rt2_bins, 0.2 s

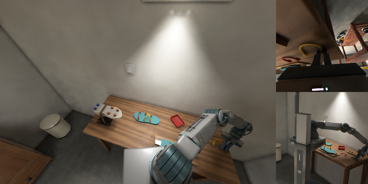R 168 -533 16, -44 48 -76, -74 -67 0, 11. Base. Camera 5 145 826, 72 -5 -70, -7 -100 0

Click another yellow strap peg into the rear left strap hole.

0 128 130 138 128 128 128 254 128 128 128
